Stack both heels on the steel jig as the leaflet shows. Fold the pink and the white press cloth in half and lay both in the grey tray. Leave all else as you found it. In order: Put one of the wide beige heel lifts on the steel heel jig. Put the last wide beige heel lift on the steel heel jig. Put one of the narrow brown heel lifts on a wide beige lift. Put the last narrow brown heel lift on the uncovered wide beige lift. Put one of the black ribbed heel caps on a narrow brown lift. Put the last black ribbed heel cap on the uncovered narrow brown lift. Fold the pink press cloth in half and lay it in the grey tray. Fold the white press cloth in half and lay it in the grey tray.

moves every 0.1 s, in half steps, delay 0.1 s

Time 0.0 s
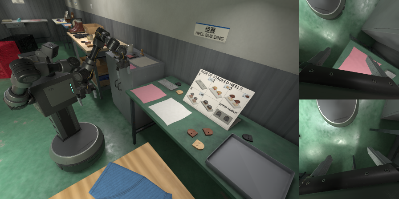C536 R394659457500600500558500582110e348580413 L449641530500600500558500582110e401568574

hold
R500498500 L500498500
R500492500e500492500 L500492500e500492500
R500484500e500484500 L500484500e500484500
R500476500e500476500 L500476500e501476502
R500468500e500468500 L499468498e501468502
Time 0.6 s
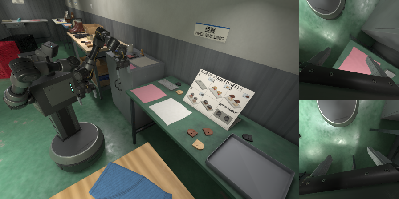C536 R394658457500600500558500582110e348579413 L449640530500600500558500582110e401567574

R500460500e502460499 L499460498e501460502
R499456498e500456500 L498456501e500456500
R497450500e496454501 L498450501e496454498
R500446500e494452502 L500444500e493452495
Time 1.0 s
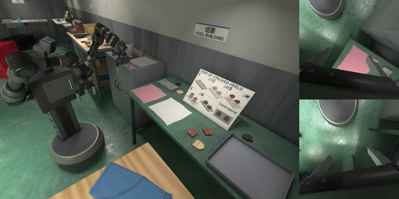C536 R394648457500600500558500582110e348568413 L449630530500600500558500582110e401556574

R500450500e497454503 L500450500e497454497
R499456498e498456501 L499456498e499456498
R500460500e502460499 L500460500e500458500
R500460500e502460499 L500458500e500458500
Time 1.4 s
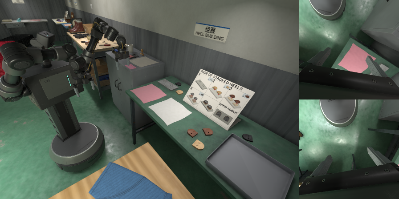C536 R394639457500600500558500582110e347561414 L449621530500600500558500582110e401549574

R500458500e500458500 L500456500e500458500
R500458500e500458500 L499460498e501460502
R500456500e500458500 L499458498e500458500
R500458500e500458500 L500458500e500458500
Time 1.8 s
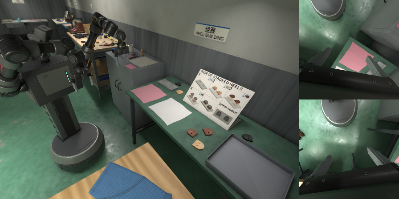C536 R394630457500600500558500582110e347552414 L449612530500600500558500582110e401540574

R500460500e500458500 L500458500e500458500
R497458500e500458500 L500456500e500458500
R497458500e500458500 L500456500e500458500
R500458500e500458500 L500458500e500458500
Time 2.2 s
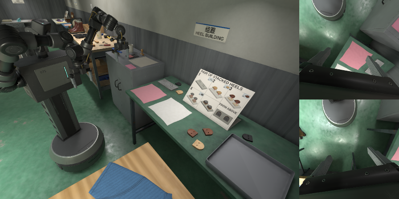C536 R394620457500600500558500582110e347541414 L449602530500600500558500582110e401529574

R500460500e502460499 L500462500e501458502
R500456500e500456500 L500458500e500456500
R500458500e500458500 L499458498e500458500
R500458500e500458500 L499458498e500458500
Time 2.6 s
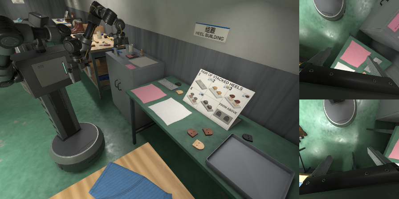C536 R394611457500600500558500582110e347532414 L449593530500600500558500582110e401520574

R499458498e500460500 L498458501e500458500
R500458500e500458500 L500458500e501458502
R500458500e500458500 L500458500e501458502
R500458500e500458500 L500458500e500458500
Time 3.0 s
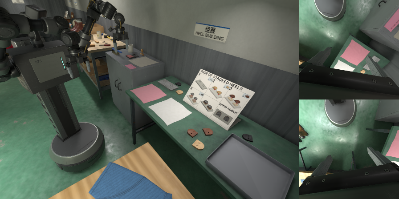C536 R394603457500600500558500582110e347525414 L449585530500600500558500582110e401513574

R499458498e500460500 L500458500e500458500
R499456498e500458500 L499454498e499456498
R500458500e500458500 L499458498e500458500
R500460500e500458500 L500458500e501458502
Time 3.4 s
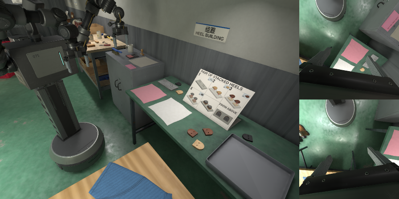C536 R394594457500600500558500582110e347516414 L449576530500600500558500582110e401504574

R500458500e500458500 L500458500e501458502
R500456500e500456500 L500456500e500456500
R498456501e500456500 L500456500e500456500
R497460500e502458499 L499460498e501458502
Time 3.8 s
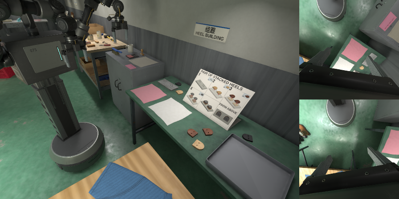C536 R394585457500600500558500582110e347507414 L449567530500600500558500582110e401495574

R499466498e505462496 L499466498e504462505
R500474500e505470496 L500474500e505468506
R500482500e502480499 L501482502e503480503
R500490500e500490500 Le500490500
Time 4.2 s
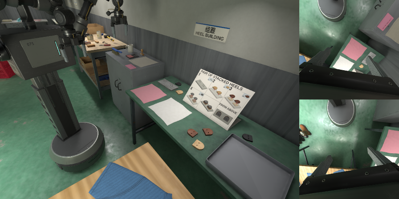C536 R394578457500600500558500582110e348499413 L449560530500600500558500582110e401487574

hold
hold
R500498500
hold
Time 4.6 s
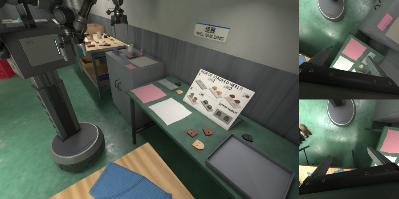C536 R394577457500600500558500582110e348498413 L449559530500600500558500582110e402486574

hold
L498498501
L499498506
L500498513499498498500
L502500522496496498500
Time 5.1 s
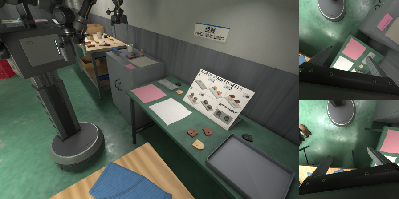C536 R394577457500600500558500582110e348498413 L449559531500600500558500582110e401486575

L504500533496496498500
L504502543496496498500
L504506549493496498500e480512545
L502510556490494498500e476518553
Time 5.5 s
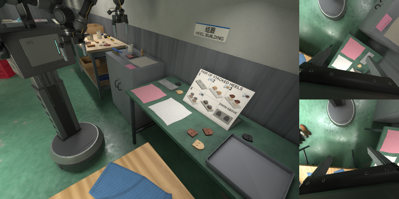C536 R394577457500600500558500582110e348498413 L450559537501600497555502583110e400488581

L501514561490494498500e476524559
L499520568490494498500e477532563
L497528569489496499500e478538567
L495538566487496500500e477546570
